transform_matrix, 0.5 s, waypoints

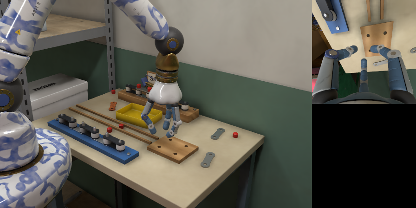R 414 -196 87, -4 3 -100, 77 -64 -5, 37, tips 0 -26 146, 23 13 147, -23 13 147. Base. Camera -257 -718 536, 71 58 -40, 63 -77 0
matrix: 0.640 0.767 -0.043 0.414 0.768 -0.640 0.033 -0.196 -0.003 -0.054 -0.999 0.087; gripper: 0.037; thumb: 0.000 -0.026 0.146; index: 0.023 0.013 0.147; middle: -0.023 0.013 0.147
base: 0.000 0.000 0.000

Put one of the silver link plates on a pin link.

matrix: 0.941 0.339 0.007 0.463 0.339 -0.941 0.008 -0.290 0.009 -0.005 -1.000 0.074; middle: -0.023 0.014 0.147
